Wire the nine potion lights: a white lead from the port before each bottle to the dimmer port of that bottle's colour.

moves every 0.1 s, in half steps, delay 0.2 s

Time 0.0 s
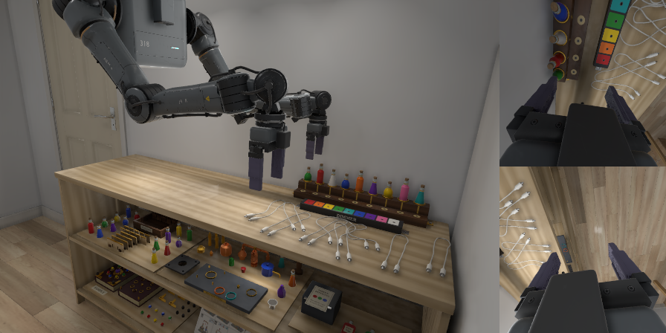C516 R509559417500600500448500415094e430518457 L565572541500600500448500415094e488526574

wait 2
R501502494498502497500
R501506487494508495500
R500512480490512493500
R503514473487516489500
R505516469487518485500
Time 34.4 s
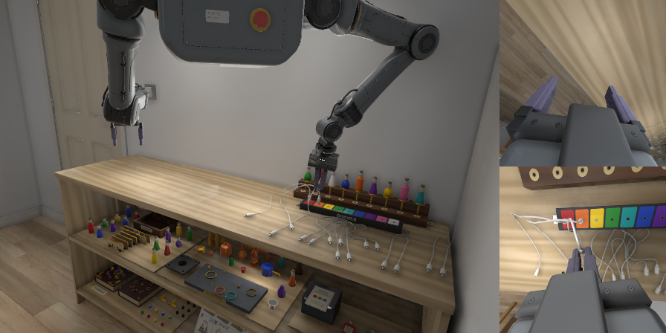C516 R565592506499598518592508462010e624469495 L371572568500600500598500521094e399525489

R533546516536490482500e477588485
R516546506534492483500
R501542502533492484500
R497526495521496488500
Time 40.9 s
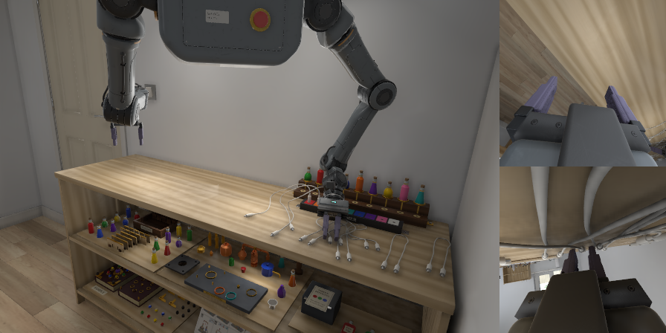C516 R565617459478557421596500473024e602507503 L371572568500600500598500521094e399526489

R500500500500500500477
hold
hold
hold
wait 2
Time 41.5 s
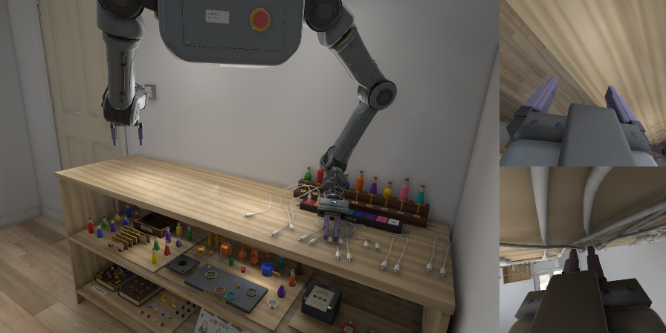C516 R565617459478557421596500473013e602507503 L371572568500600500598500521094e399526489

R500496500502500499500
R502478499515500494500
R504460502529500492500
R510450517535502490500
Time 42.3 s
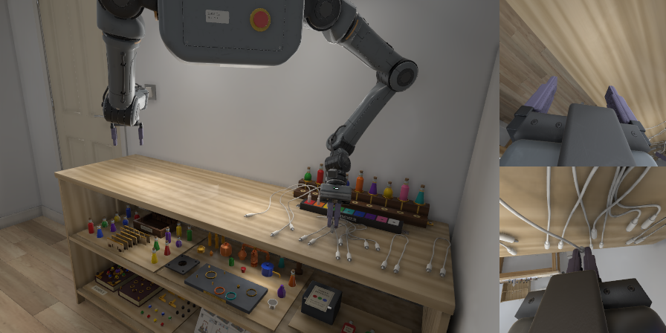C516 R566607463483577438596499473010e615490499 L371572568500600500598500521094e399526489

R521464554536502492500
R521468554536500492500
R522472555536500489500
R522476558536500489500
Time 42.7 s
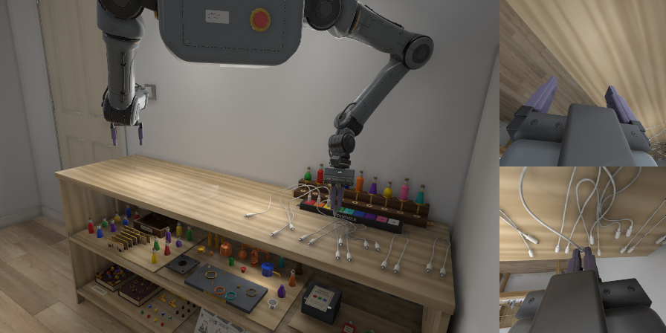C516 R571598475490592462596499472010e622473497 L371572568500600500598500521094e399526489

R524482561537500490500
R524490561537500490500
R524496557535502490500
R521504554535502490500
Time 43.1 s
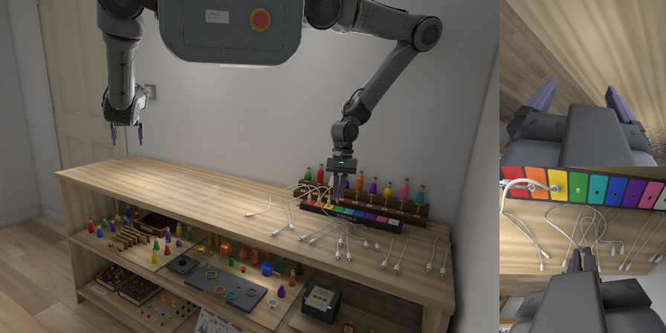C516 R576593488497599488596499472010e625462495 L371572568500600500598500521094e399526489

R520512552537500490500
R518524546537500490500
R516534540537500490500
R510538527536500489500
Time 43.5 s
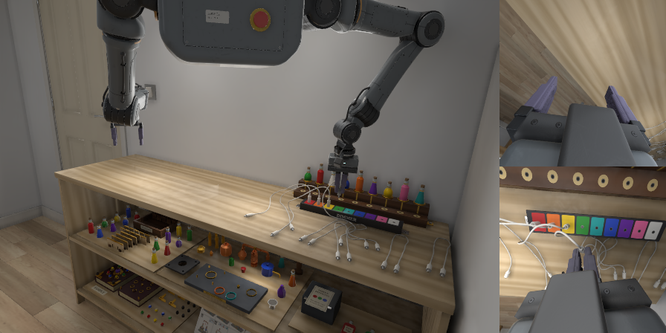C516 R581593500505599515596500471010e625462494 L371572568500600500598500521094e399526489

R506540515536500489500
R502540503539500489500e470610475
R498534494535500490500e461608469
R495520496523500494500
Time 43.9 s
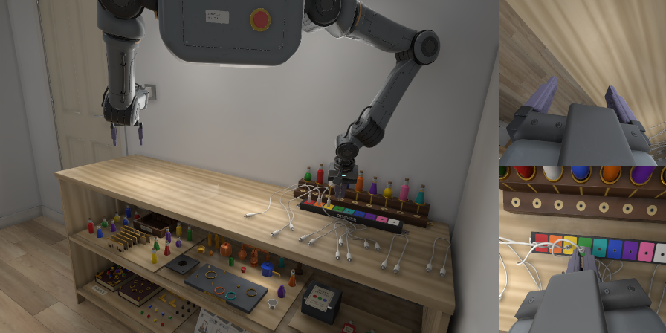C516 R584600506512592538596500471010e622478490 L371572568500600500598500521094e399526489

hold
hold
R497502500500500500500
R497502500
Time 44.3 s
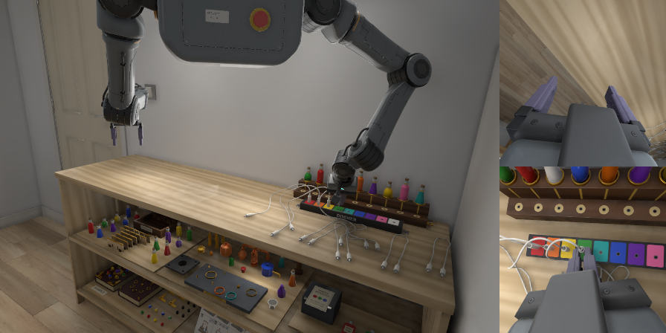C516 R584605506517581556596500471010e617492486 L371572568500600500598500521094e399525489

hold
hold
R500508500
R500518500
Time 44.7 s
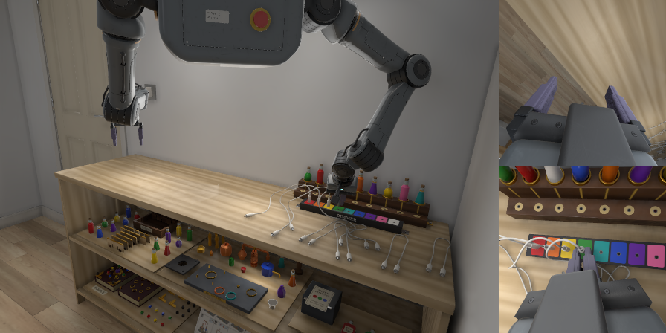C516 R584606506517581556596500471010e617493486 L371572568500600500598500521094e399525489

R500520500
R499516498
R498514497
R497516495
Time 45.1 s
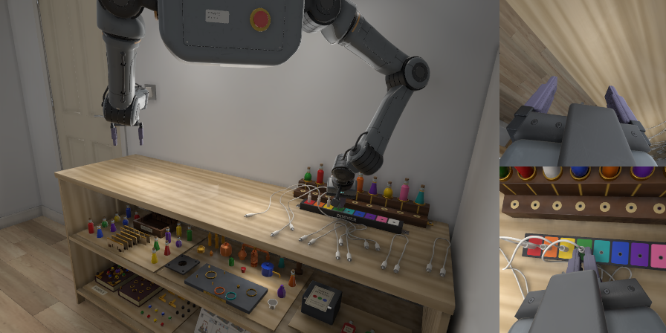C516 R584609506517581556596500471010e616494486 L371572568500600500598500521094e399525489

R497518495
R497518495
hold
hold
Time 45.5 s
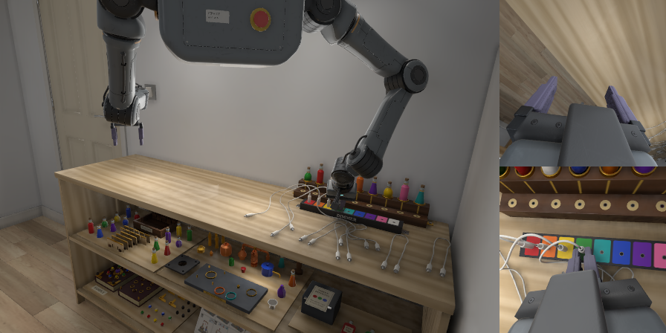C516 R584610506518580557596500470010e615497485 L371572568500600500598500521094e399525489

R498506497
R498498501
hold
hold
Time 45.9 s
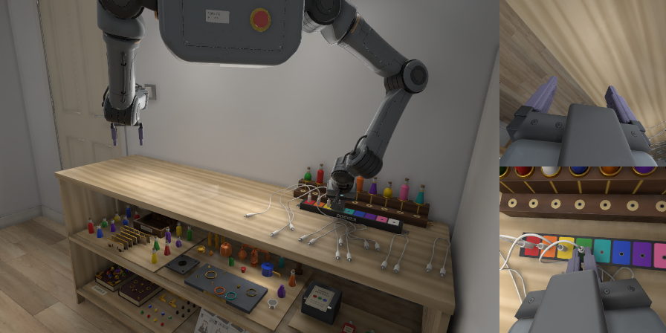C516 R584610506518581557596500470010e615497485 L371572568500600500598500521094e399525489

R500498500500500500513
hold
hold
hold
hold
